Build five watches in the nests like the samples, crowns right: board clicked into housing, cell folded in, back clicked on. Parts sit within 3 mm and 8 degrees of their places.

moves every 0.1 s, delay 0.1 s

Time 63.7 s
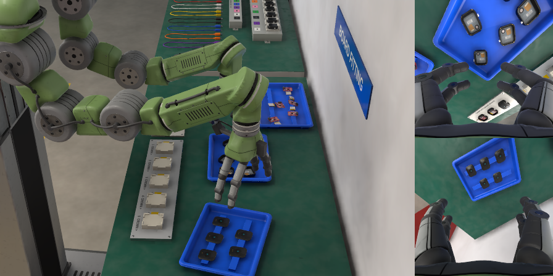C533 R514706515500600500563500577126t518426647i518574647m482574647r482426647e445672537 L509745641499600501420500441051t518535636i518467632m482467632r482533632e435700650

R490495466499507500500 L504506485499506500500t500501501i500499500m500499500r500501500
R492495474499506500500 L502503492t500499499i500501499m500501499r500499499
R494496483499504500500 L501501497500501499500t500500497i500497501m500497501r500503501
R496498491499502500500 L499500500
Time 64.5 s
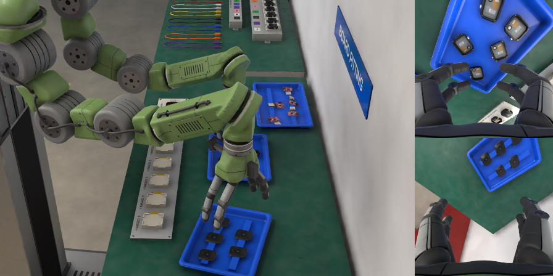C533 R510704496500600500573500568126t518426647i518574647m482574647r482426647e445669528 L512748633500600501414500448049t518533632i518468632m482468632r482532632e437701647

hold
Re497480502
Re497480502
Re497480502
Re497480502
Re497480502
R498499502 L498499501
R498498503 L498499502
R498498502
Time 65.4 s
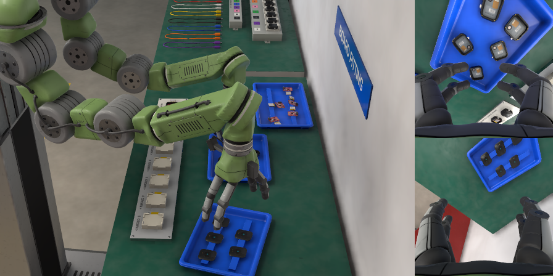C533 R510704496500600500573500568126t518426647i518574647m482574647r482426647e444669528 L512748633500600501414500448049t518533632i518467632m482467632r482533632e437701647

hold
hold
hold
L500500501499505500500t500499499i500502499m500502499r500498499
L501501501499511500500t500495498i500507498m500507498r500493498
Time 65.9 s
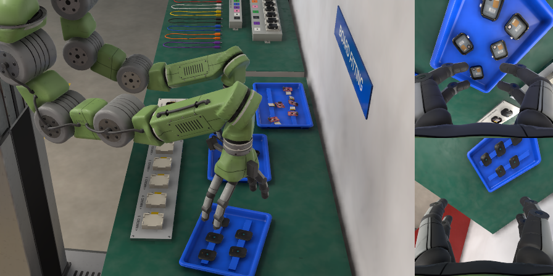C533 R509704496500600500573500568126t518426647i518574647m482574647r482426647e444669528 L512748633500600500414500449049t518533632i518467632m482467632r482533632e437701647

L501501501499518500500t500498499i500502499m500502499r500498499
L502502501499525499500t500495498i500507497m500507497r500493497
L504503501498532499500t500502500i500497500m500497500r500503500
L505504501498537500500
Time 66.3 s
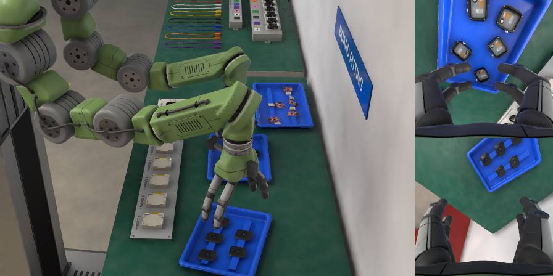C533 R509704496500600500573500568126t518426647i518574647m482574647r482426647e444669528 L513749633500600499402500479039t518528630i518473630m482473630r482527630e437701647

L505504501498539500500
L505504501497539500500
L505504501497539500500
L505504501498539501500
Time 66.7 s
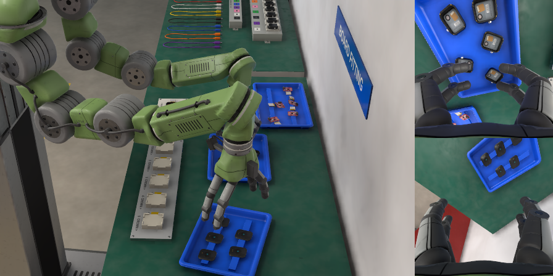C533 R509704496500600500573500568126t518426647i518574647m482574647r482426647e444669528 L515751633498600495407500537046t518531631i518469631m482469631r482531631e440699648

L505504501498539501500
L505504501498539501500
L505504501499539501500
L505504500499539501500
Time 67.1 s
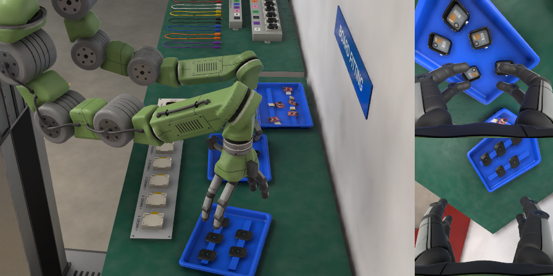C533 R509704497500600500573500568126t518426647i518574647m482574647r482426647e444669528 L518753633493600495444500583046t518531631i518469631m482469631r482531631e445695648

L505504500499539502500
L505504500500539502500
L504503500500537501500
L504503500500533501500
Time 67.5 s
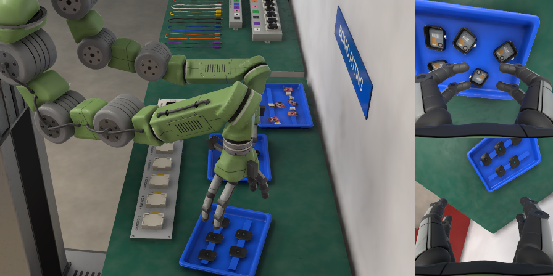C533 R509704497500600500573500568126t518426647i518574647m482574647r482426647e444669528 L520756633488599500500500600046t518531631i518469631m482469631r482531631e451690646

L503502500500526501500
L502501501500520501500
L500501501501514500500
L500500501501508500500
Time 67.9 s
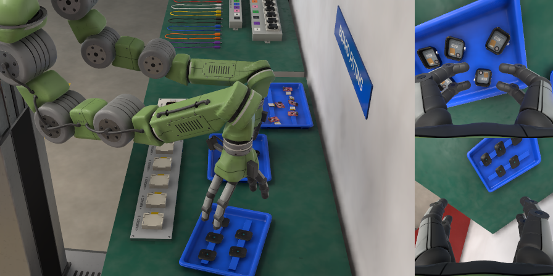C533 R509704496500600500573500568126t518426647i518574647m482574647r482426647e444669528 L522757633487599504537501593046t518531631i518469631m482469631r482531631e454687645

L499500501500503500500
hold
hold
L499499501500500500500
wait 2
L499505500e503495499
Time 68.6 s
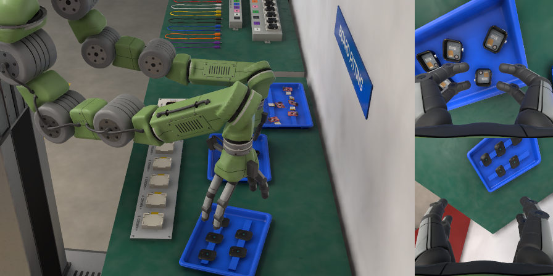C533 R509704496500600500573500568126t518426647i518574647m482574647r482426647e444669528 L522757633487599506541500591046t518531631i518469631m482469631r482531631e454687644

L499511500e503498499
L499514501e503503499
L499514501500500499500e502505500
L499510501
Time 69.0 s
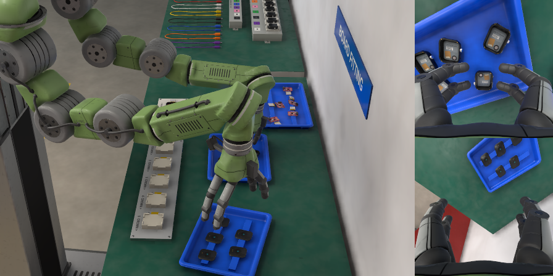C533 R509704497500600500573500568126t518426647i518574647m482574647r482426647e444669528 L522761633487599506541500591046t518531631i518469631m482469631r482531631e455687644

L498508501
hold
L499500501
hold
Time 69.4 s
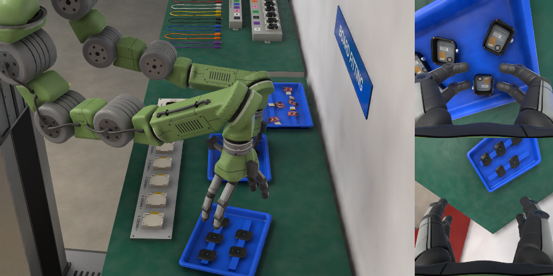C533 R509704496500600500573500568126t518426647i518574647m482574647r482426647e444669528 L522765633488599506541500591046t518531631i518469631m482469631r482531631e455688644

hold
Lt500498500i500503500m500503500r500497500
Lt500493500i500508500m500508500r500492500
Lt500499500i500502500m500502500r500498500
Lt500497499i500505499m500505499r500495499
Lt500499500i500502500m500502500r500498500
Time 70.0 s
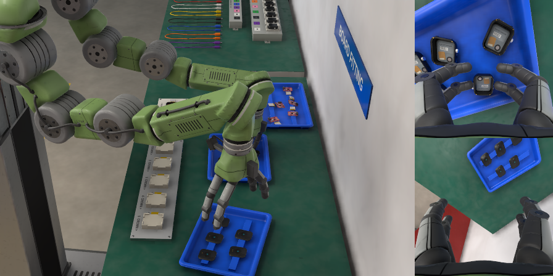C533 R509704496500600500573500568126t518426647i518574647m482574647r482426647e444669528 L522765633488599506541500591037t518527631i518473631m482473631r482527631e455688644

Lt500496500i500505500m500505500r500495500
Lt500496500i500504500m500500501r500500501
Lt500496500m500499500r500501500
Lt500497500
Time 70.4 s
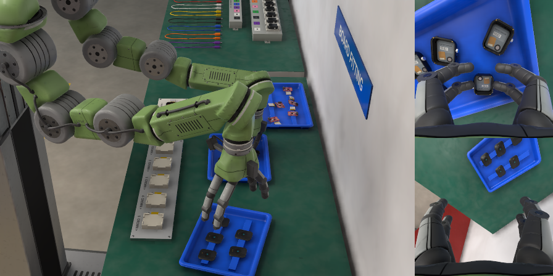C533 R509704496500600500573500568126t518426647i518574647m482574647r482426647e444669528 L522765633488599506541500591031t518525631i518477630m482475631r482525631e455688644

Lt500501500i500501500m500503499r500497499
Lt500500499i500504499m500507498r500493498
Lt500498498i500507497m500510497r500490497
Lt500498498i500505497m500507497r500493497
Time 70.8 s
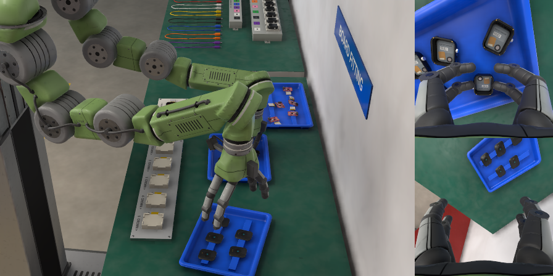C533 R509704496500600500573500568126t518426647i518574647m482574647r482426647e444669528 L522765633488599506541500591026t518523630i518480630m482475631r482525631e455688644

Lt500500499i500502499m500506498r500494498
hold
Lt500500501m500506498r500494498
Lt500499500i500501500m500507498r500493498
Lt500498499i500502499m500508497r500492497
L498500501m500509497r500491497
L498494501
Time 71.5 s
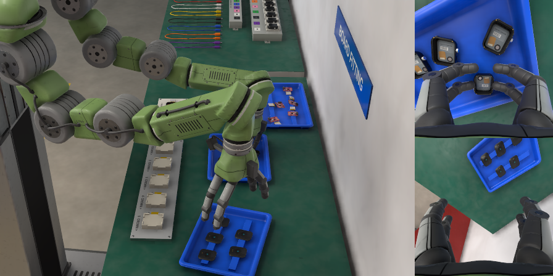C533 R509704496500600500573500568126t518426647i518574647m482574647r482426647e444669528 L523764633488599506541500591020t518521629i518484628m482476630r482524630e455688644

L498485500i500501500
L499475500
L497470498
L491475492500499500500t500501502i500493503m500503500r500497500
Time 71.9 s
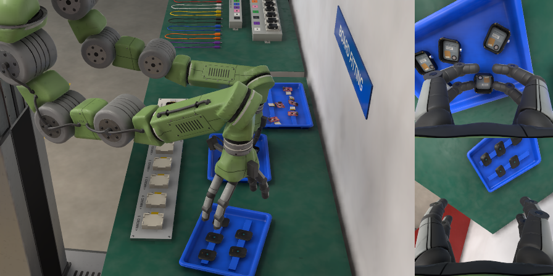C533 R510704496500600500573500568126t518426647i518574647m482574647r482426647e444669528 L522759633488599506541500591018t518520628i518486627m482476631r482524631e454686644

L484483483500497500500m500504500r500496500
L475491473500496501500t500501502
L468496465500495501500t500500501i500498501m500505499r500495499
L464499460500495501500r500494499
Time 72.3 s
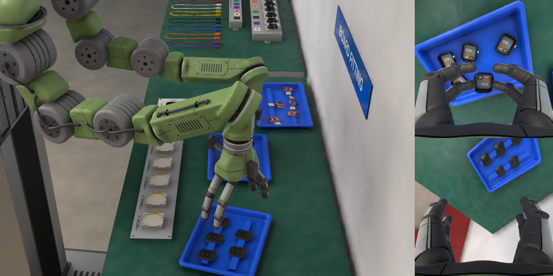C533 R509704497500600500573500568126t518426647i518574647m482574647r482426647e444669528 L516751625488599505538500593025t518521630i518480630m482476632r482524632e448686642

L462499459500494500500m500506498r500494498
L462498458500494500500r500493498
L462498459499494501500m500507497r500493497e481504488
L462499459499494501500m500508497e483503489
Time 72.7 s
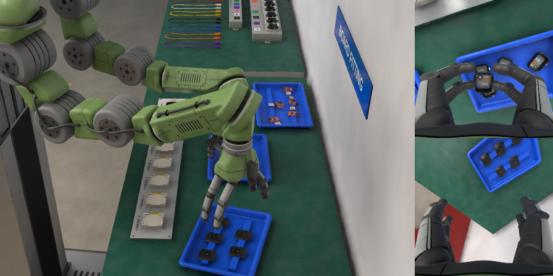C533 R509704496500600500573500568126t518426647i518574647m482574647r482426647e444669528 L500750607488599505530499596026t518521631i518479630m482476632r482524632e437690636

L462499458499494501500r500492496e485505488
L462498458499494501500m500509497e486505487
L463498458499494500500m500509496r500491496
L463498458499494500500m500510496r500491496
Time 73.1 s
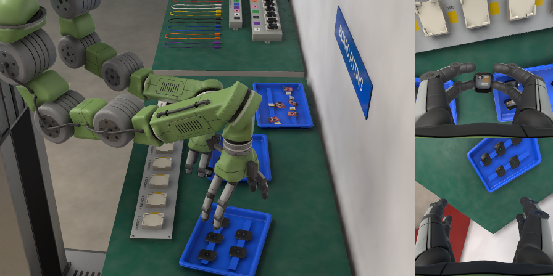C533 R509704496500600500573500568126t518426647i518574647m482574647r482426647e444669528 L484750588487599503521500598025t518521631i518479630m482476632r482524632e429692631

L462498459500494501500
L462498459500494501500m500511495r500490495
L463498459499495500500
L465498462499495500500m500512494r500489494
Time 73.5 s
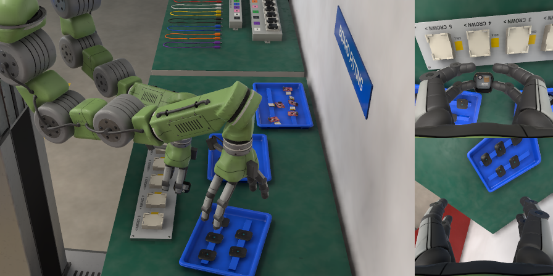C533 R509704496500600500573500568126t518426647i518574647m482574647r482426647e444669528 L468749569487599503512499599025t518521631i518479630m482476632r482524632e424694624

L469498466499495500500
L474498472499496501500m500513494r500488494
L480498478499497501500m500513494
L486499486499498500500m500514493r500487494
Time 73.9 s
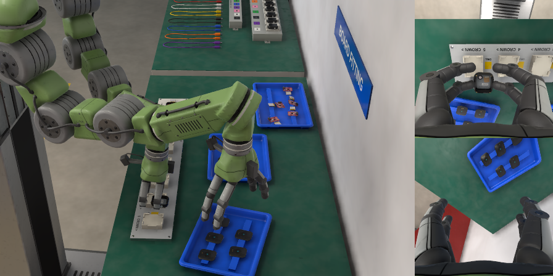C533 R509704496500600500573500568126t518426647i518574647m482574647r482426647e444669528 L454749553486599502504499600025t518521631i518479630m482476632r482524631e421695617

L491499492
L496499497499499500500r500486493
Lm500515492
Lr500485493
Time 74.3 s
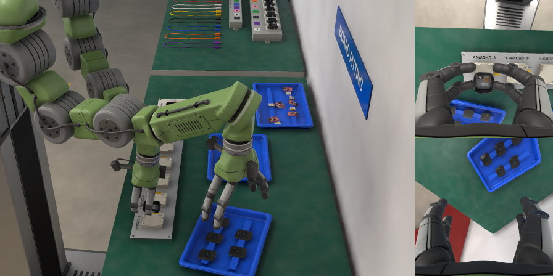C533 R509704496500600500573500568126t518426647i518574647m482574647r482426647e444669528 L450749548486599501502500600025t518521631i518479630m482476632r482524631e420695614

Lm500516492
Lr500484492
L499499501m500517491
Lr500483492
Lr500483491
Lm500518490
Lr500482491
L499500501m500519490
L499504502500500499500r500481490
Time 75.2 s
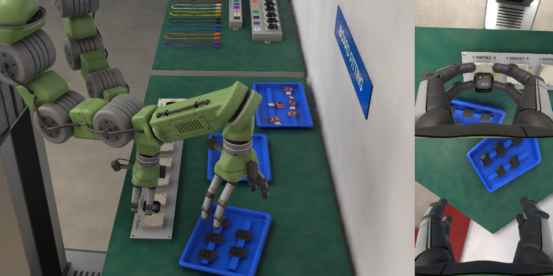C533 R509704496500600500573500568126t518426647i518574647m482574647r482426647e444669528 L450749548486599500502500600025t518521631i518479630m482476631r482524631e420695614

L499509502499500498500m500520489e498503502
L499513502499500497500r500480489e496505503
L499515502499500496500
L499514502m500521488
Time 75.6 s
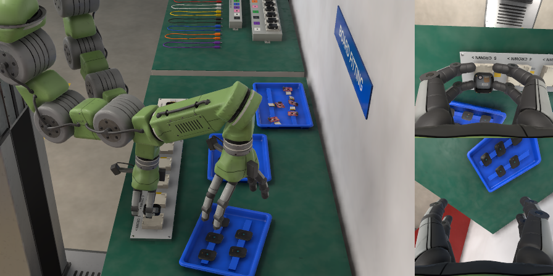C533 R509704496500600500573500568126t518426647i518574647m482574647r482426647e444669528 L450752548489599500502500600025t518521631i518479630m482476631r482524631e419696615

L499511501r500479489
L500508500500500499500r500479488
L500505501m500522487r500478488
L499502501
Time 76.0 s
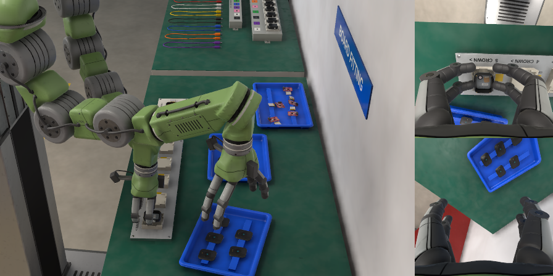C533 R509704496500600500573500568126t518426647i518574647m482574647r482426647e444669528 L450758548491600500502500600025t518521631i518479630m482476631r482524631e418699616

Lm500523487r500477487
hold
Lm500523486
Lt500504500i500496500m500520487r500480487
Lt500509500i500491500m500515488r500485489
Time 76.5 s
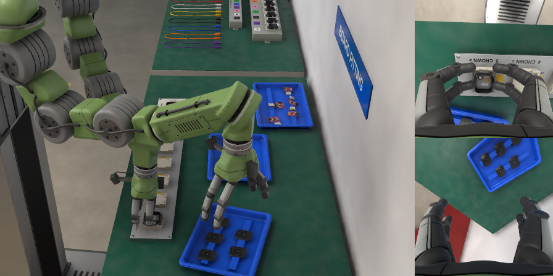C533 R509704496500600500573500568126t518426647i518574647m482574647r482426647e444669528 L450759548492600500502500600026t518521631i518479630m482476631r482524631e418699616

Lt500513504i500486505m500510496r500490496
Lm500508498r500492498
Lm500506500r500494500
Lm500504500r500496500
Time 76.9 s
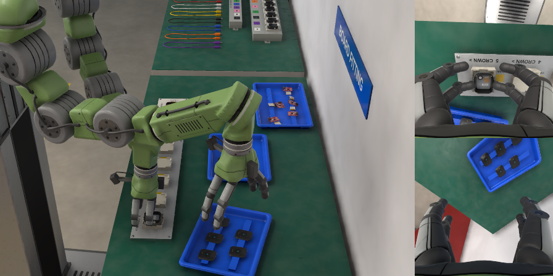C533 R509704496500600500573500568126t518426647i518574647m482574647r482426647e444669528 L450759548492600500502500600051t518534634i518466635m482476631r482524631e418699616

Lm500502501r500498501
Lt500501501m500499502r500500501
Lm500497502r500502502
Lm500494502r500506502
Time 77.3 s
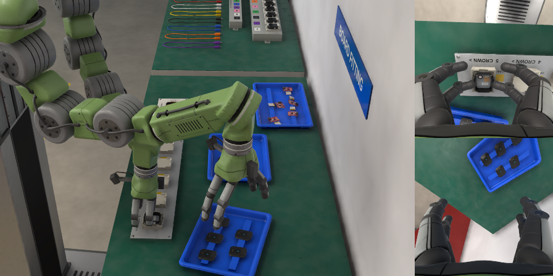C533 R509704496500600500573500568126t518426647i518574647m482574647r482426647e444669528 L450759548492600500502500600054t518535635i518465635m482476633r482524633e418699616

Lm500491502r500510502
Lm500491502r500509502
L499498501
L499492502r500503500
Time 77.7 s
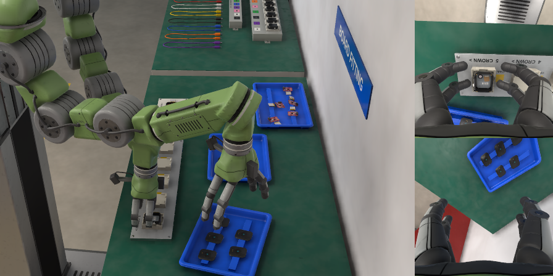C533 R509704496500600500573500568126t518426647i518574647m482574647r482426647e444669528 L450759548492600500502500600054t518536636i518465635m482467635r482533635e418699616

L501485503500501500500
L506482508500502500500m500499500
L513484516500503499500
L522490527500506499500
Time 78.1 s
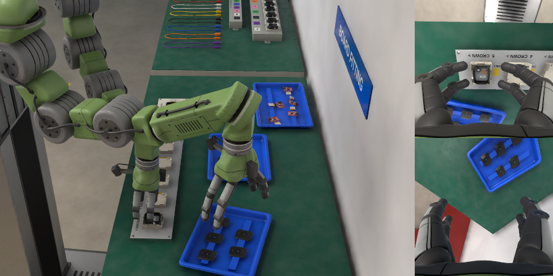C533 R509704496500600500573500568126t518426647i518574647m482574647r482426647e444669528 L452753551492600500504501600054t518536636i518465635m482465636r482535635e419698617

L530496535500509499500
L535500541500509499500
L537500544500510498500
L538500544500510498500
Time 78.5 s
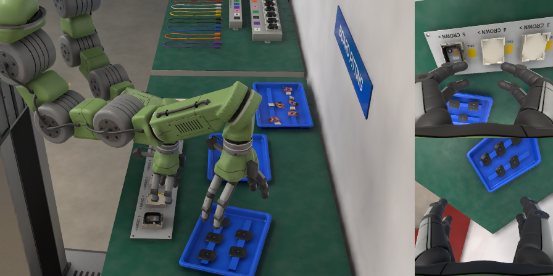C533 R509704497500600500573500568126t518426647i518574647m482574647r482426647e444669528 L466751566493600500517501599054t518536636i518465635m482465636r482535635e421697625

L538500544501510498500
L538500544501510498500
L538500544500511498500
L538499544500511498500
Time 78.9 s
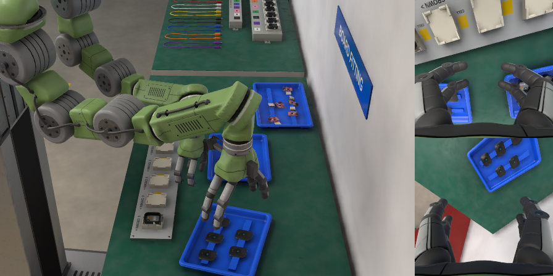C533 R509704496500600500573500568126t518426647i518574647m482574647r482426647e444669528 L483751586496600500532501595054t518536636i518465635m482465636r482535635e425697632

L538499545500510498500
L538499544500510498500
L537500543500510498500
L533499538500509498500
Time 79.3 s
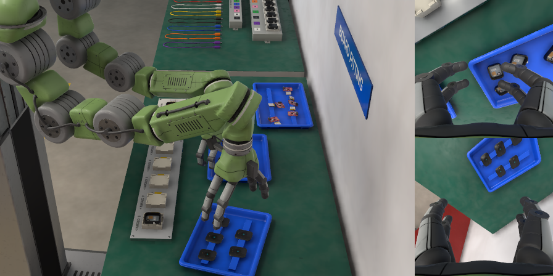C533 R509704496500600500573500568126t518426647i518574647m482574647r482426647e444669528 L500751605498600500547501588054t518536636i518465635m482465636r482535635e431695638

L528501533500507498500
L520507523500505498500
L512513515500503498500
L505513507500502499500
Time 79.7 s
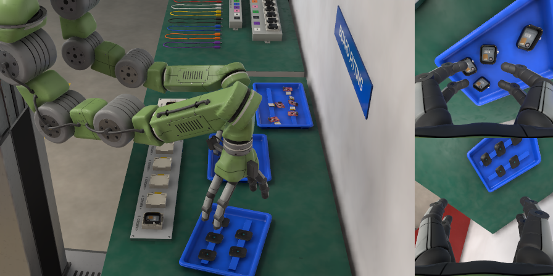C533 R510704496500600500573500568126t518426647i518574647m482574647r482426647e444669528 L511754618499600499555501583054t518536636i518465635m482465636r482535635e438694641

L501510503
L499506501
hold
hold
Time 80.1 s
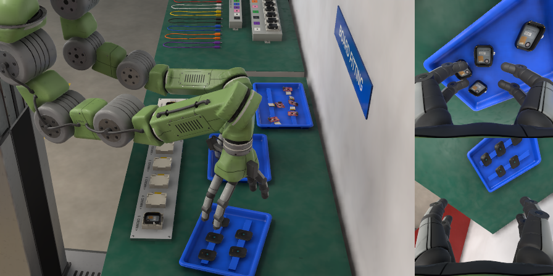C533 R509704496500600500573500568126t518426647i518574647m482574647r482426647e444669528 L512758619500600499556501583054t518536636i518465635m482465636r482535635e438695642

hold
Le500492500
hold
hold
hold
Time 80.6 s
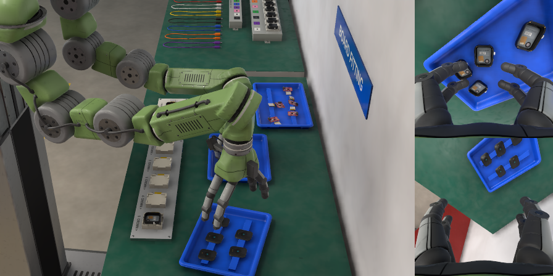C533 R509704496500600500573500568126t518426647i518574647m482574647r482426647e444669528 L512758619500600499556501583054t518536636i518465635m482465636r482535635e438695642

L498500501499500498500t500496495i500503495m500503495r500497495
L498502501498499495500t500497499i500503499m500503499r500497499
L498503501496499494500t500499499i500501498m500501498r500499498e487507506
L497504501495500493500t500499500i500501500m500501500r500499500
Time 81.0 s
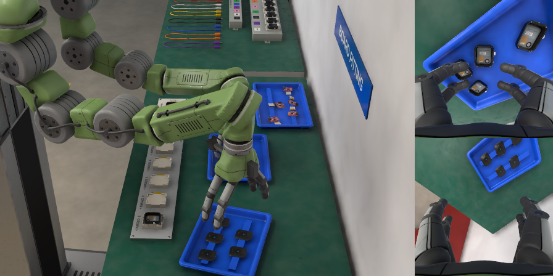C533 R510704496500600500573500568126t518426647i518574647m482574647r482426647e444669528 L512758619503600498556500583049t518533633i518467633m482467633r482533632e436696643

L498507501496500494500t500498500i500505498m500505498r500495498
L498511501498500496500t500499497i500501498m500501498r500499498
L499510501499500498500t500499500i500502499m500502499r500498499
L499509501t500501499i500498499m500498499r500502499
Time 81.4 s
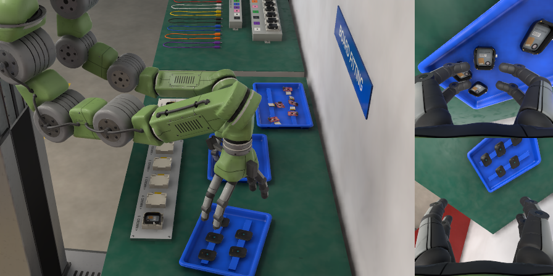C533 R509704497500600500573500568126t518426647i518574647m482574647r482426647e444669528 L512761619511599493556499583045t518532633i518470632m482470632r482530631e430700645

Lt500500499
hold
hold
hold
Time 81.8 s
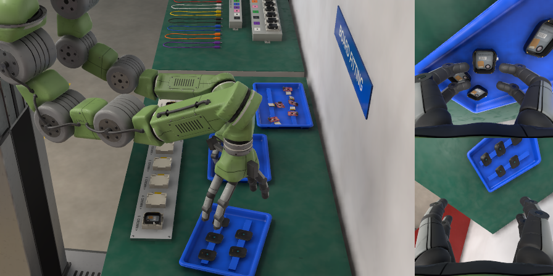C533 R509704496500600500573500568126t518426647i518574647m482574647r482426647e444669528 L512764619512599493556499583047t518532631i518468631m482468631r482532630e430701645

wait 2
Lt500495500i500505500m500505500r500495500
L499500501t500490500i500511500m500511500r500489500
Lt500498499i500504499m500504499r500496499
Lt500497499i500506498m500506498r500494499
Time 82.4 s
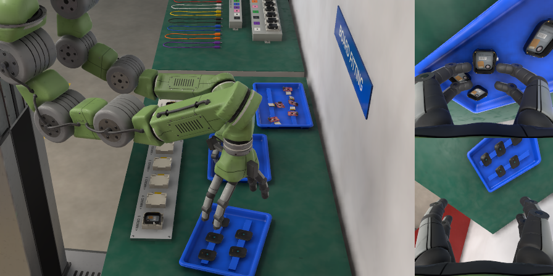C533 R509704496500600500573500568126t518426647i518574647m482574647r482426647e444669528 L512764619512599493556499583034t518525631i518474631m482474631r482526630e430701645

Lt500498500i500501500m500503500r500497500
Li500500501m500504501r500496501
Lt500501500i500500501m500500501r500500501
Lt500500499i500505499m500502499r500498499
Lt500499499i500506498m500503498r500497498
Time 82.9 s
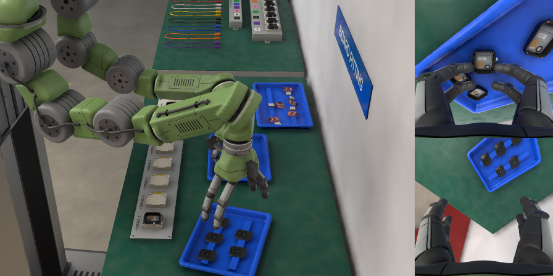C533 R509704496500600500573500568126t518426647i518574647m482574647r482426647e444669528 L512764619512599493556499583033t518524631i518475631m482478631r482522631e430701645

Lt500496499i500507498m500506498r500494498
Lt500494498i500507497m500506498r500494498
Li500509497m500505498r500495498
L499496500t500492497i500510496m500505498r500495498
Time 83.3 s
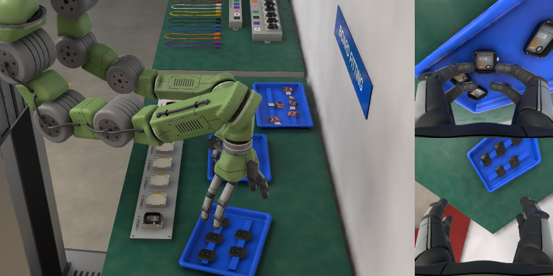C533 R509704496500600500573500568126t518426647i518574647m482574647r482426647e444669528 L512764619512599493556499583032t518525631i518477630m482483629r482517629e430701645

L499489500i500511496
L499482501r500498500
L499477501t500493497i500510497m500500501r500500501
L499478501t500494497i500508497m500498501r500502501
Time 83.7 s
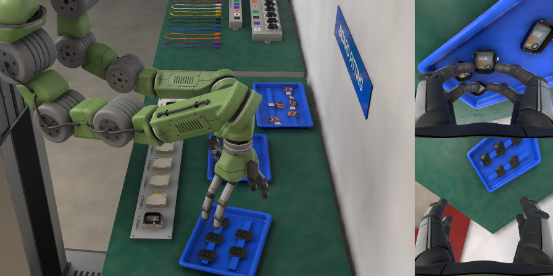C533 R509704496500600500573500568126t518426647i518574647m482574647r482426647e444669528 L512760619512599493556499583032t518525631i518477631m482487627r482513627e430700645

L499484501t500495498i500507498m500496502r500504502
L499491501t500496498i500506498m500496502r500504502
Lt500497499i500505498m500496502r500504502
hold
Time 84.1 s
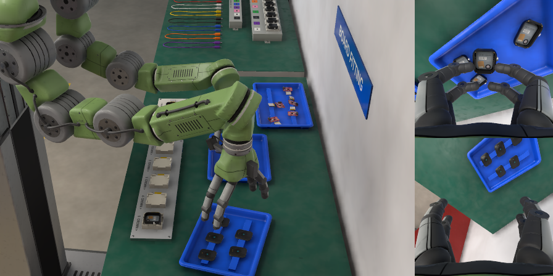C533 R509704496500600500573500568126t518426647i518574647m482574647r482426647e444669528 L512753619512599493556499583032t518525631i518477631m482484629r482516629e430697645

Li500504498
Lm500498500r500502500
Lt500498498
Lm500499500r500501500
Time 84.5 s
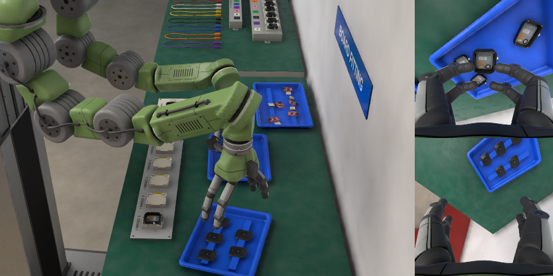C533 R509704496500600500573500568126t518426647i518574647m482574647r482426647e444669528 L512753619512599493556499583032t518525631i518476631m482481630r482519630e430697645

L497499499500502500500t500495498i500508497m500503499r500497499
L493499496500507500500t500493497i500511495m500507497r500493497
L486499492500515500500
L479498487500522500500
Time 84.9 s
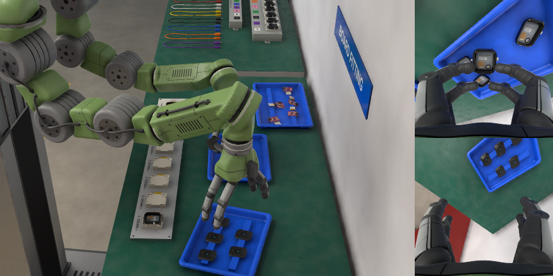C533 R510704496500600500573500568126t518426647i518574647m482574647r482426647e444669528 L510753617511599492562499579032t518525631i518477631m482485628r482515628e429697645

L472497482500529500500i500510496m500501500r500499500
L467497478500535500500t500494498i500509497m500498501r500502501
L464497476500539501500t500495498i500507497m500496502r500503502
L464497476500540501500t500496498i500506498m500496502r500504502
